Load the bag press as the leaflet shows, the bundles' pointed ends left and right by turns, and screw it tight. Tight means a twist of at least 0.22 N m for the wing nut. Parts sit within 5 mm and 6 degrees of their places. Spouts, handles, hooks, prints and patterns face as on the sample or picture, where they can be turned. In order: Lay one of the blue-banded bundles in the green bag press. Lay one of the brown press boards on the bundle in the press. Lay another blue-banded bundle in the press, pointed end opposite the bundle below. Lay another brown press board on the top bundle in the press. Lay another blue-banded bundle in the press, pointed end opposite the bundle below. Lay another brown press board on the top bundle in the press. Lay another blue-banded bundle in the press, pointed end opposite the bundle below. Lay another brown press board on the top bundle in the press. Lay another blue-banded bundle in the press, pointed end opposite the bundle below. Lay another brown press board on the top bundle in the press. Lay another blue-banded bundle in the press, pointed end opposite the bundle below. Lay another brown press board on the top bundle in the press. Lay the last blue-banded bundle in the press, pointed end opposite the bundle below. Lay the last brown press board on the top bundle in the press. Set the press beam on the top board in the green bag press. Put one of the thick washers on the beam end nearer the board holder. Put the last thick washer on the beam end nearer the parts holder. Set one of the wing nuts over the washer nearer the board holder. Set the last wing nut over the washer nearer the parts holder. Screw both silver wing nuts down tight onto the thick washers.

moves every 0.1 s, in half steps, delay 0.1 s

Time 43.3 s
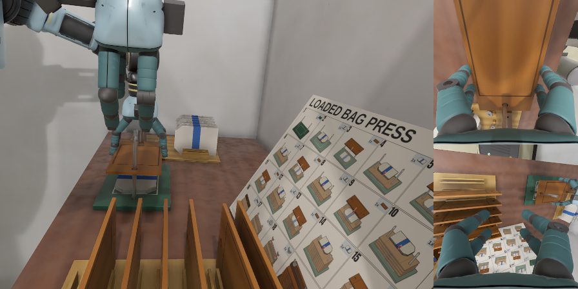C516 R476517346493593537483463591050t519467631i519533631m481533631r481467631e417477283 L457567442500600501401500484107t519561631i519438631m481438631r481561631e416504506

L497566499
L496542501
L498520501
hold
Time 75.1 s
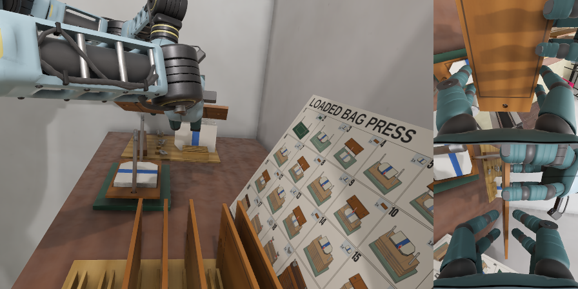C516 R489526405502531595499405531039t519472631i519527631m481527631r481473631e432501300 L471529418500593462499462407107t519561631i519438631m481438631r481560631e426498498

R497488470t500495500i500506500m500506500r500494500 L497498503502502499500
R495482445497500499500i500502500 L495498504502504499500
R492478427489498499500 L492498509503512497500
R487478418476494497500 L488498514505524496500
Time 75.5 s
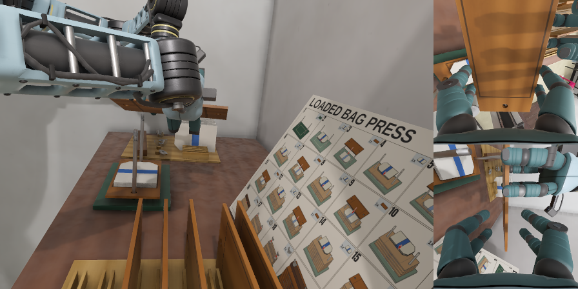C516 R488524398503532595499405532050t519467631i519533631m481533631r481467631e429499296 L471529418500593463496463407107t519561631i519438631m481438631r481560631e426498498

R481480412463492497500 L484498522508536493500
R477482407455490497500e476438463 L482498529510544491500
R473484400451490496500e475436466 L480498531512546490500
R472482396449488497500 L478498532512548490500
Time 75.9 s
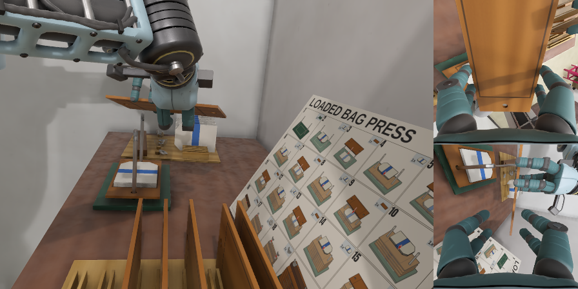C516 R485522383499552586495415552050t519467631i519533631m481533631r481467631e425490289 L468529422496595468475468409107t519561631i519438631m481438631r481560631e425497499

R471482394447488498500 L478498530512548492500
R472482391447488498500 L478498532512550492500
R471484394447488498500 L480498531512550492500
R471484394447488498500 L480498531512550490500
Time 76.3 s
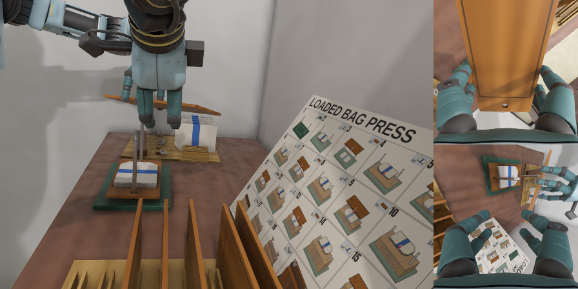C516 R481520366496574568490432573050t519467631i519533631m481533631r481467631e420483285 L465529427493597476449476417107t519561631i519438631m481438631r481560631e425495500

R472484398447488498500 L478498532512550490500
R475486405449488497500 L478498532512548490500
R479488425455490497500 L478500532512548490500
R485492450468494499500 L478502532512548490500
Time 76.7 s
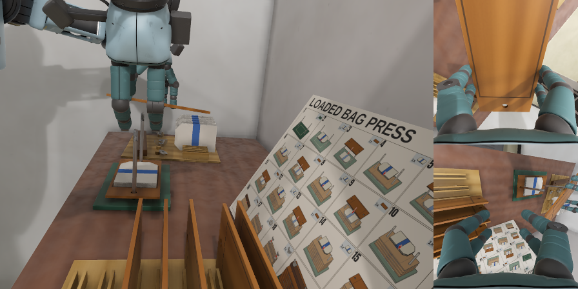C516 R477518350494589545484455588050t519467631i519533631m481533631r481467631e417480283 L462529432493599484427484433107t519561631i519438631m481438631r481560631e424494502

R490496474481496500500 L478508532512550492500
L478516532512550492500
R497498499 L478522532512550492500
R498498501 L479528527512548490500
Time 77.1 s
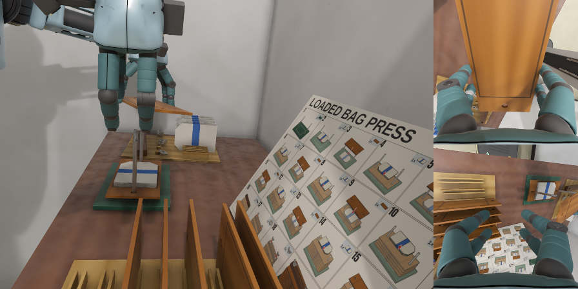C516 R476518346493592538483462591050t519467631i519533631m481533631r481467631e417479283 L459531438495600492411492456107t519561631i519438631m481438631r481560631e422494505

L484530522512546490500
L488530514512544490500
L492526509508536493500
L495520504505522496500
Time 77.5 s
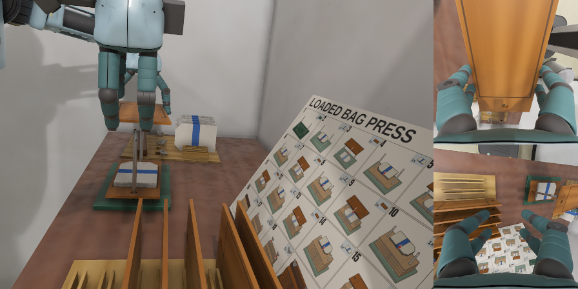C516 R476517346493592537483462591050t519467631i519533631m481533631r481467631e417479283 L457536441499600499402499479107t519561631i519438631m481438631r481560631e420494506

hold
L498506501502504499500
hold
hold
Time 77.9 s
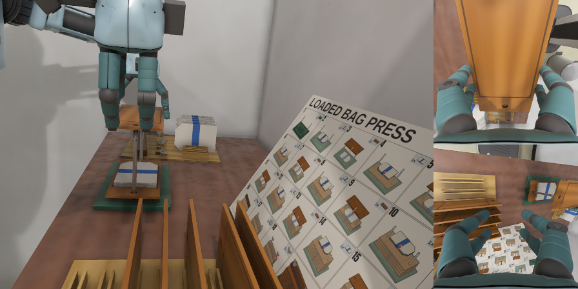C516 R476517346493592537483462591050t519467631i519533631m481533631r481467631e417479283 L457538441500600501401500484107t519561631i519438631m481438631r481560631e420495506

hold
L497498503
L497500503497498499500
L497506503
L497512503
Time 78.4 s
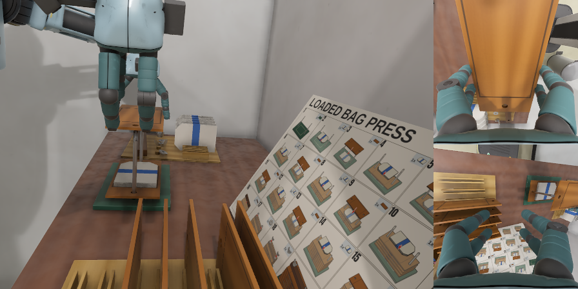C516 R476517346493592537483462591050t519467631i519533631m481533631r481467631e417479283 L457538441500600500401500483107t519561631i519438631m481438631r481560631e419495507

L496522501
L498534501
L498558501
L498582501
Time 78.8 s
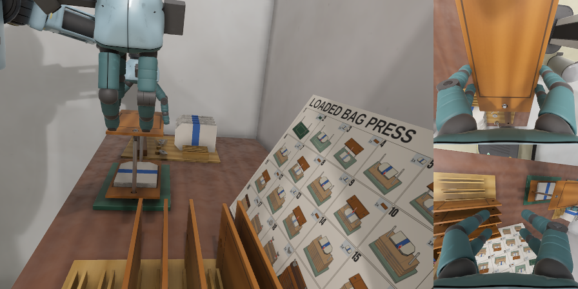C516 R476517346493592537483462591050t519467631i519533631m481533631r481467631e417479283 L457543441500600500401500483107t519561631i519438631m481438631r481560631e419497507

L496600501
L496610501
L496608501
L496600501
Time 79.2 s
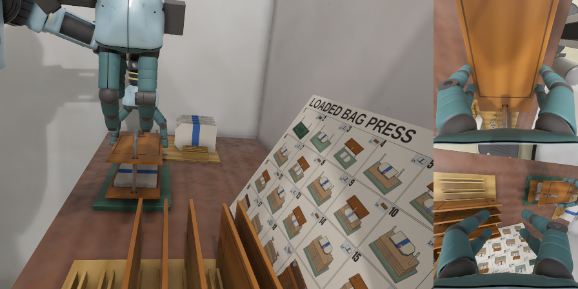C516 R476517346493592537483462591050t519467631i519533631m481533631r481467631e417479283 L457560441500600500401500483107t519561631i519438631m481438631r481560631e417503506

L496576499
L498550501
L498526501
hold
